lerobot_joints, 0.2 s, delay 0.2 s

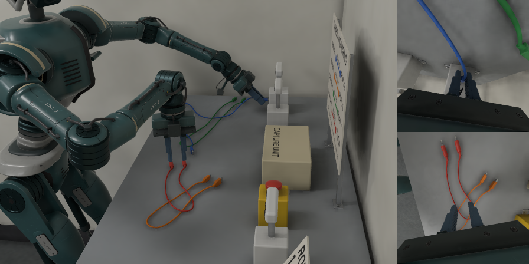R joints 71 36 -75 110 76 -99 147, 420 -121 957, 2 -1 -100, 97 24 2, 26. L joints 67 64 -87 78 63 -28 28, 615 449 893, 71 0 -71, 1 100 1, 12. Torso joints 428. Base. Camera 704 -1265 1587, -17 89 -43, 98 17 -5
{"right_j1.pos": 71.4, "right_j2.pos": 35.7, "right_j3.pos": -74.9, "right_j4.pos": 109.7, "right_j5.pos": 75.8, "right_j6.pos": -98.7, "right_j7.pos": 146.8, "right_grip.pos": 24, "left_j1.pos": 66.8, "left_j2.pos": 64.2, "left_j3.pos": -87.3, "left_j4.pos": 77.5, "left_j5.pos": 62.6, "left_j6.pos": -27.6, "left_j7.pos": 28.3, "left_grip.pos": 11, "t1.pos": 427.7, "forward.pos": 0.0, "left.pos": 0.0, "turn_left.pos": 0.0}

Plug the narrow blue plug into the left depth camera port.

{"right_j1.pos": 71.4, "right_j2.pos": 35.5, "right_j3.pos": -74.9, "right_j4.pos": 109.1, "right_j5.pos": 75.8, "right_j6.pos": -98.6, "right_j7.pos": 146.4, "right_grip.pos": 24, "left_j1.pos": 67.1, "left_j2.pos": 62.3, "left_j3.pos": -87.2, "left_j4.pos": 74.4, "left_j5.pos": 65.1, "left_j6.pos": -27.3, "left_j7.pos": 25.5, "left_grip.pos": 0, "t1.pos": 427.7, "forward.pos": 0.1, "left.pos": 0.0, "turn_left.pos": 0.0}
